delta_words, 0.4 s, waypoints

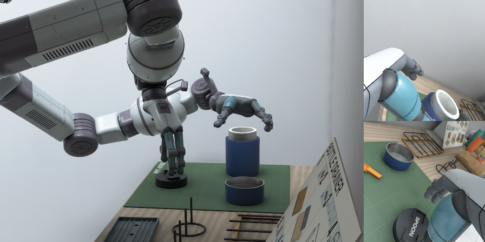R -41 440 1551, 0 100 0, 27 0 -96, 108, tips 21 -6 153, 30 122 154, 6 122 154. L 170 376 1723, -7 33 -94, -100 1 8, 119, tips 22 14 152, 30 -129 154, 6 -130 155. Base. Camera 505, 0 21 98, 100 2 0

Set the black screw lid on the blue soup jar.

R down 20 away 7 close 7t500507501i499495501m500497500 L right 0 close 1t500500501i500500501m500501500 B500500500
